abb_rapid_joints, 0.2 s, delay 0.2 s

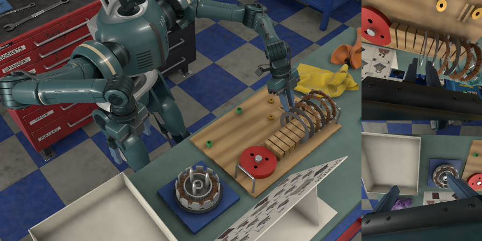R joints -7 118 26 105 -58 99 -155, 360 -389 1187, 0 0 -100, 0 100 0, 110. L joints 80 32 -72 86 65 -82 37, 601 132 1021, 41 -11 -91, 25 97 0, 20. Torso joints 416. Base. Camera 902 -828 2032, -43 51 -74, 81 59 -6
T_ROB_R: MoveAbsJ [-6.8,117.7,25.9,104.7,-58.5,98.6,-154.8], vmax, fine, tool0;
T_ROB_R: g_MoveTo 110.0;
T_ROB_L: MoveAbsJ [80.0,31.6,-71.8,86.3,65.5,-82.1,37.2], vmax, fine, tool0;
T_ROB_L: g_MoveTo 19.8;
Set_torso [415.9];
Set_base [0.0,0.0,0.0];

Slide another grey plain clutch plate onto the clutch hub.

T_ROB_L: MoveAbsJ [79.6,31.3,-72.1,85.8,64.9,-81.7,37.2], vmax, fine, tool0;
Set_base [0.0,0.1,0.0];
